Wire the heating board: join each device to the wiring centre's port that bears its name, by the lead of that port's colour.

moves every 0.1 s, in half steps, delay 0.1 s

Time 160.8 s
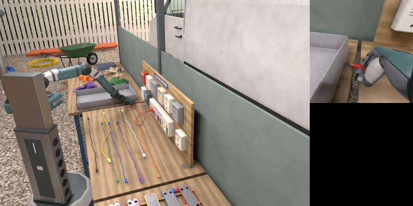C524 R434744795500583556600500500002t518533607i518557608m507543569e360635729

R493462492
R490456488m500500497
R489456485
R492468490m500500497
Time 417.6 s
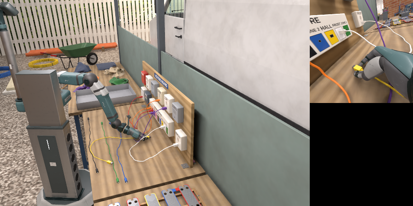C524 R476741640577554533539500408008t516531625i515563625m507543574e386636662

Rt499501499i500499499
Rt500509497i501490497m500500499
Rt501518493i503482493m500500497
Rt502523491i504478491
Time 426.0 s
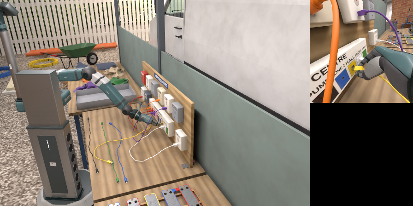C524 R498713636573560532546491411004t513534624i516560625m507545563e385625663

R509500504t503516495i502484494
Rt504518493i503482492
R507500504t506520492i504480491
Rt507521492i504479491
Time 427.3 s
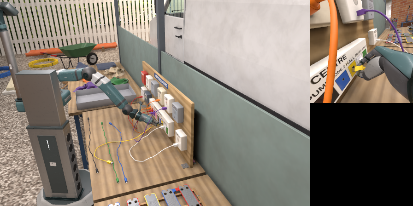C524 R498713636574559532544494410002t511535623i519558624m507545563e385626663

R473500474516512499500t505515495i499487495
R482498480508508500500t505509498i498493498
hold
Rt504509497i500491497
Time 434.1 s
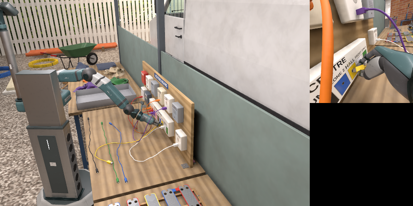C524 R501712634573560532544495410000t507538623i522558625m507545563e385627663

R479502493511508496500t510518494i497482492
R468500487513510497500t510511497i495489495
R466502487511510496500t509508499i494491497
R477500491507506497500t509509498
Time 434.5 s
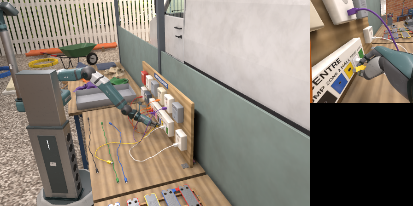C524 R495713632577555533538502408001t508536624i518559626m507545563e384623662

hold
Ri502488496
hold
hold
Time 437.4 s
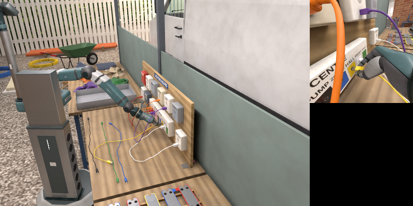C524 R499712635568566532547495412003t512534624i516560626m507545563e384624663

R507502497
R507502497
R506500501t502512497i501490497
R507498506t503514496i501488496
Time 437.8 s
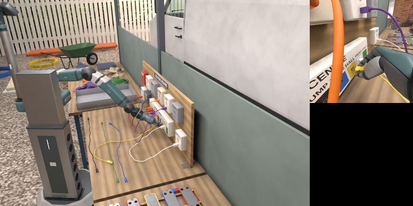C524 R500713634568566532547496412003t511534624i516559626m507545563e385626663

Rt504516495i502487495
Rt505517495i503484495
R503500503498500500500t505519494i503483494
Rt506520493i503481493
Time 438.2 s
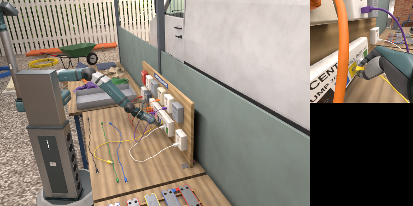C524 R501712635567566533547496412002t510535624i517559626m507545563e385626663

hold
R503500503500500500500
hold
hold
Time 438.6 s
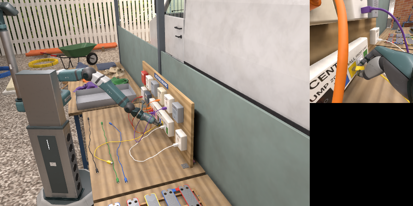C524 R501713635567566533547496412002t511535624i518560626m507545563e385626663

hold
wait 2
R505498507
R504496509
R504496511
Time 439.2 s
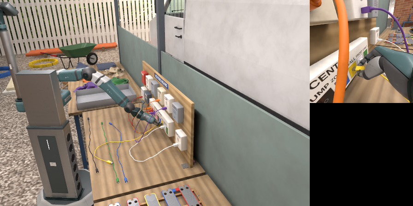C524 R500712635567566533547496412002t511536624i518560626m507545563e385626663

hold
Rt507518494
hold
hold
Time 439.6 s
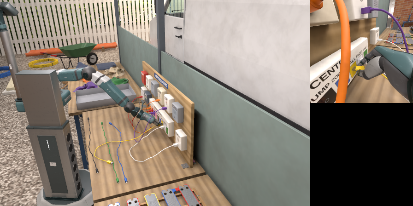C524 R500712635567566533547496412001t511536624i518561626m507545563e385625663

hold
R503498507t506514496i500482494
Rt506512497i500485495
R500500508t506510497i500486495
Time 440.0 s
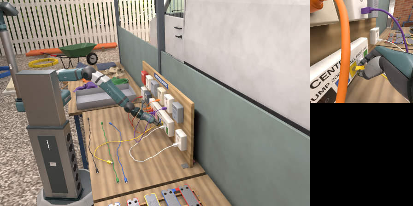C524 R500712635567566533547496412002t512536624i516561626m507545563e385625663

R500500510t506509498i502487496
R502500511t505508498i501488496
R502500511500498500500
R502500511t502509498i501489497
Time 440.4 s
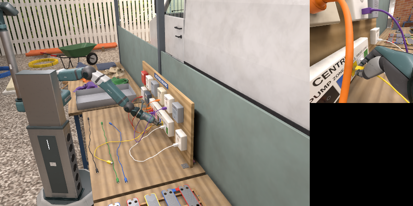C524 R500712636567566533547496412003t514535625i515561626m507545563e385624664

R504500511t501508498
R504500511i502490497
R504500511m500500501
Rt501507498
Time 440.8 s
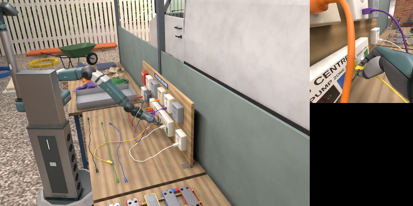C524 R500712636567566533548496412003t514535625i515562626m507545563e385624664

R504502511
Rt500507498
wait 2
Rt500512496i503483495m500500501
Rt501519493i504477491
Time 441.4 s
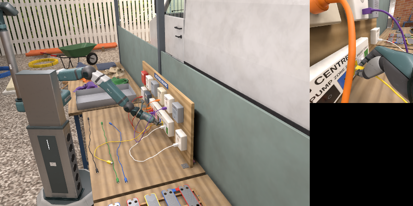C524 R500712637567566533548496412003t514535625i515562626m507545563e385624664

Rt501521492i504475490
R506502511m500500499
R508504512
R509504514
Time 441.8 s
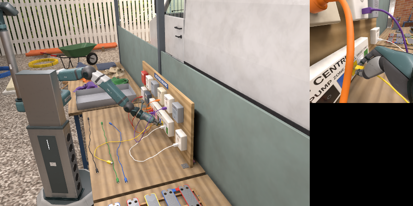C524 R500712636567566533547496412002t515536624i520562626m507545564e385624664

R511500517
R510498519
hold
hold
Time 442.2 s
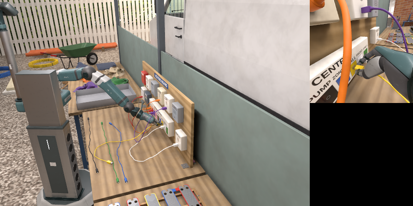C524 R500713636567566533547496412002t515537624i522562626m507545563e385625664

R511500517498498498500
hold
hold
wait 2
R508500518t501518494i497477491
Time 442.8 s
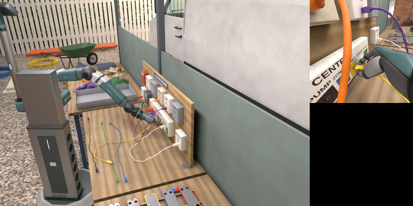C524 R500713636568566533547496412002t514537624i522562626m507545563e385625664

R508500520t501516494
R506502520i499478492
Rt503516494i504479492
R503506515t503515495
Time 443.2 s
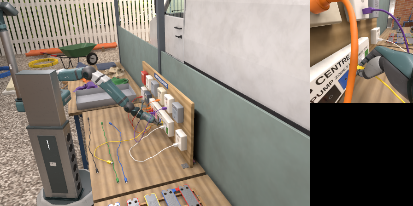C524 R500712637568565533548495412002t513536624i515562626m507545563e385625664

Rt502515495i504479493
hold
Rt501514495
hold
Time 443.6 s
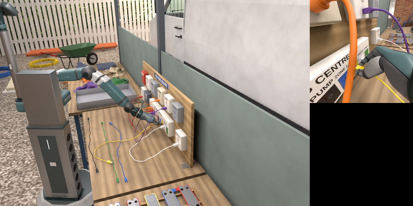C524 R500712637568565533548495412002t514537624i516563626m507545563e385625664

hold
R501502504t500507498i501489497
R500500500500500502500t500500501i499500500
R500500502t500498500i500502500
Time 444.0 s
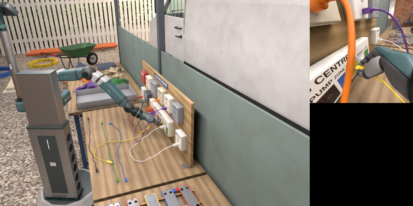C524 R500712637568566533547495412003t514536624i516563626m507545563e385625664

R500498502t500497500i500505500
Rt501494499i500505499m500500502
R498500500t501494499i499503499m500500506
R491502496t501496500i499499500
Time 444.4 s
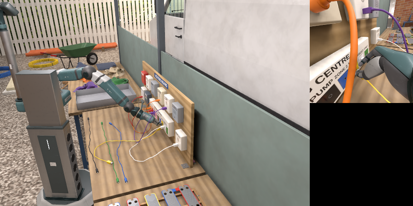C524 R500712637567566533548496412011t514531624i516568626m507545565e385624664

R483502492500502500500i500497500m499500506
R481502492i500497500
R481504492500502500500
R481504492500502500500m500500502
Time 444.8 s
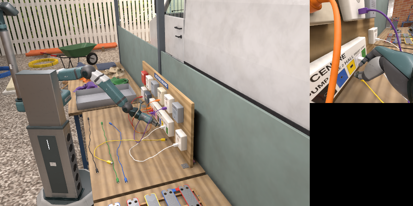C524 R496713635568566532547495412011t514529625i515566626m506544571e384622663

R481502492m500500502
R489500496500502500500m500500502
Rm500500502
R500502502
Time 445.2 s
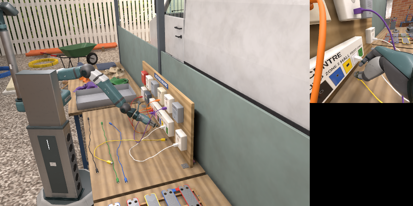C524 R493713634568566531545496411011t514529625i515566626m506544573e383621662

Ri500499500m500499501
R498500502502502498500t501497500i500502500m500499501
R487504505508506490500
R473512511512510482500
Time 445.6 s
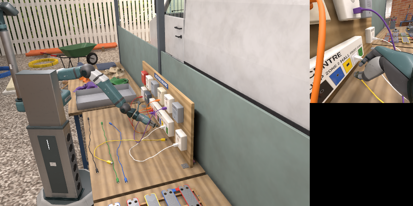C524 R493713634569565532545496411012t515528625i515566626m506543574e383621662

R470524514515510479500
R478530516516510481500t500499500
R487536514511506488500
R494534511503502495500
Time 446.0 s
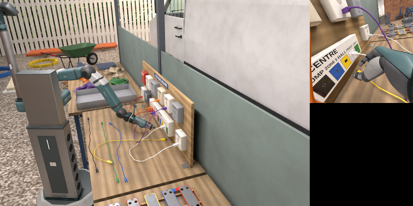C524 R488719637580550533538501407015t515526625i515568626m506543574e384624663

R499522506500500498500
hold
hold
hold
R500504500
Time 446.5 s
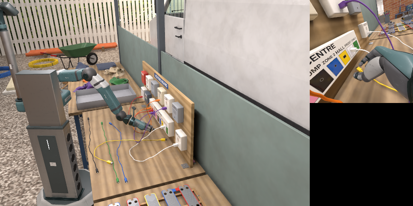C524 R488722638580550533538501408015t515525625i515568626m506543574e385627663

R500518500e500518500
R500534500e500534500
R500542500e500542500
R500538500e500538500
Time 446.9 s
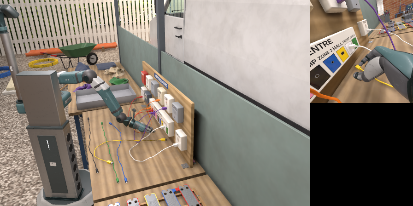C524 R488727638580550533538501408015t515525625i515568626m506543574e385631663

R500528500e498528500
hold
hold
hold
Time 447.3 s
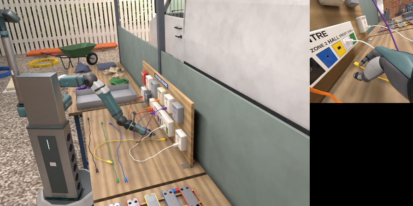C524 R488732638580550533538500408015t515525625i515568626m506543574e385637663

hold
hold
R518504492
R537510481
R544514477
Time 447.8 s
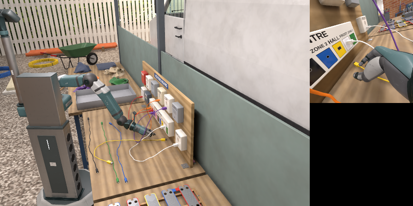C524 R491732637580550533538500407015t515525625i515568626m506543574e385640662

R542514476
R535516479
R530518482498500500500
R526520483
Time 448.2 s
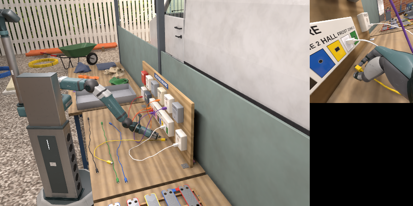C524 R498735633580550533538500407015t515525625i515568626m506543574e386648662

R521522486
R516524491
R511522494
R505514497
